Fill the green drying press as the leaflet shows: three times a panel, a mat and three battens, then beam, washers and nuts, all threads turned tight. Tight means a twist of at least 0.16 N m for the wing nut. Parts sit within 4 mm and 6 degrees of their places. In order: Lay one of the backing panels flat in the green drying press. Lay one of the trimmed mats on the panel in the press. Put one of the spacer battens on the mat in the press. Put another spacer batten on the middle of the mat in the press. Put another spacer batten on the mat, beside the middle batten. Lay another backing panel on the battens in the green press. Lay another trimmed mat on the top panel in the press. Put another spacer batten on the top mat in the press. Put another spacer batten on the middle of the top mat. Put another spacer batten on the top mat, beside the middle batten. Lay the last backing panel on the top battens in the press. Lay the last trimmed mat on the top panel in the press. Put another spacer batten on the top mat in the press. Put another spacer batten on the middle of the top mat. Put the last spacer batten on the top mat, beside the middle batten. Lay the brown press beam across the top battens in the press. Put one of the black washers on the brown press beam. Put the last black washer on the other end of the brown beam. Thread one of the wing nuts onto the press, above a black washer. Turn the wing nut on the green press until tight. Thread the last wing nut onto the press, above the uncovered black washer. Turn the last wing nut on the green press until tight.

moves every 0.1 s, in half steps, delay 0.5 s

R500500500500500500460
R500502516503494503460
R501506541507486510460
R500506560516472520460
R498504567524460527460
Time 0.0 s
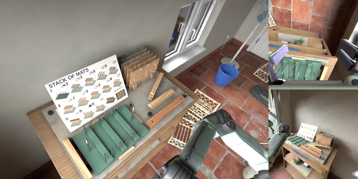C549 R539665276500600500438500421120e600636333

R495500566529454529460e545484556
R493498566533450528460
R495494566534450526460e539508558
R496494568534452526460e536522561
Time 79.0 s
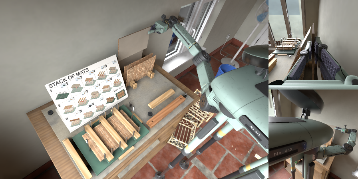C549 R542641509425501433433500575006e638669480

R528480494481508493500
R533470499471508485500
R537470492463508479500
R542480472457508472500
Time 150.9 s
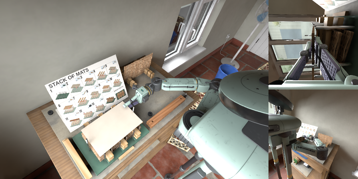C549 R509690384426508434506600506006e643669413

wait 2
R501500502
R501500502501500498500
R501498502
hold
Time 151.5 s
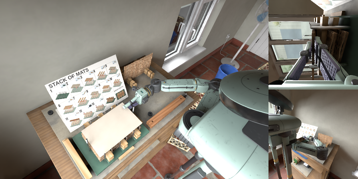C549 R509691384426508434506600505006e643669413

R500500500500500500500
hold
R500500500500500500523
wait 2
R500500500
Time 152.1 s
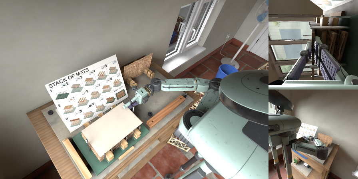C549 R510691385426509434507600506006e643668413

hold
hold
Re504522499
Re508548498
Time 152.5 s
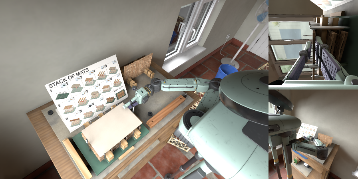C549 R510691385426509434507600506020e643668413

hold
hold
hold
hold
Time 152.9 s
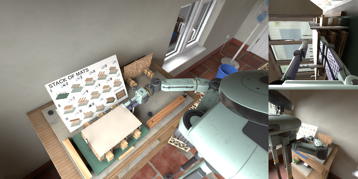C549 R510691385426509434507600506029e643670413

hold
R500500500503500497500
R500500500513500486500
R500500500522500475500e499514502
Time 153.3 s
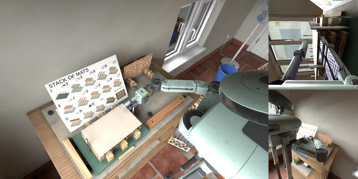C549 R509691385426509434507600506029e644674413

R500500500525500470500
R499502502525502472500e486502510
R499504496525500470500
R496502499525500472500
R498500499525500472500
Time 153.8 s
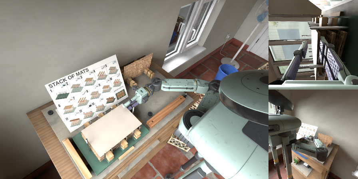C549 R510691384428522434516598515029e643672413

R502500501520500476500
R510500507511500487500
R514498513
R516496514500500500500
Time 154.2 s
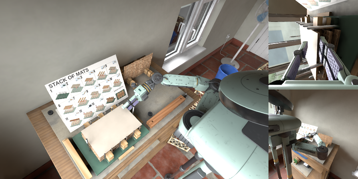C549 R509692385434546441535589530029e639661415

R511496511
R500496500
R489496491
hold
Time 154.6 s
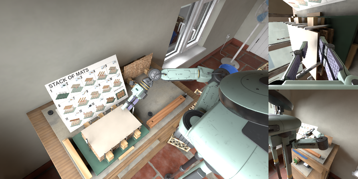C549 R510692385441562448546579541029e637650413

R503498503
R519494517
R531486529
R535476536501498502500
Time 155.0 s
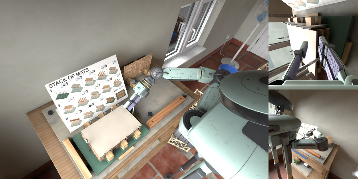C549 R512691387441562448546579541029e637649413

R528478542500490506492
R514494552502476514500
R503512557503464520500
R501516556503462520500
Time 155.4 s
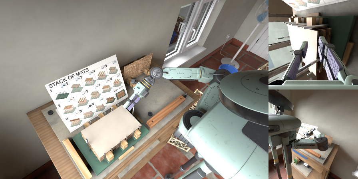C549 R514690388441562448546579541029e640651411

R503512547505466517500
R503508532506474513500
R503504518504484507500
R502502508501492504500
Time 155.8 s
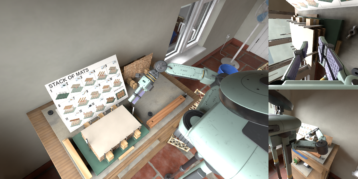C549 R519687399443558442535581547022e640662414

R501500502
hold
hold
B500498498
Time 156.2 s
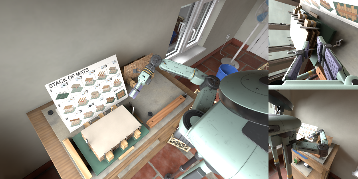C549 R519689407451553431514583555021e633670420

B502493492
B504485483
B506477473
B507470464
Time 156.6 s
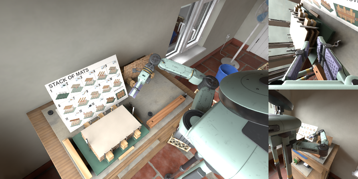C549 R519689408452553430512583555021e633671420

B508465459
B509463456
B509463457
B508467461
